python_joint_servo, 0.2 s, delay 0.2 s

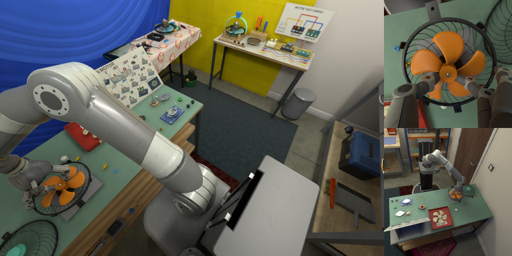R joints -10 41 34 90 -45 68 -48, 561 323 112, -1 -2 -100, 16 99 -2, 35, tips 0 -30 176, 30 109 169, 0 28 178, -30 110 168. Torso joints 717. Base. Camera -13 100 777, 37 -46 -81, -78 -63 0
arm.servo_j([-0.169, 0.716, 0.586, 1.570, -0.783, 1.195, -0.842])
arm.gripper.move(0.035)
arm.move_thumb(0.000, -0.030, 0.176)
arm.move_index(0.030, 0.109, 0.169)
arm.move_middle(0.000, 0.028, 0.178)
arm.move_ring(-0.030, 0.110, 0.168)
torso.move(0.717)
base.move(0.000, 0.000, 0.000)

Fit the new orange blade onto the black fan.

arm.servo_j([-0.158, 0.711, 0.593, 1.581, -0.774, 1.177, -0.840])
arm.gripper.move(0.031)
arm.move_thumb(0.000, -0.029, 0.176)
arm.move_middle(0.000, 0.027, 0.178)
arm.move_ring(-0.030, 0.109, 0.168)
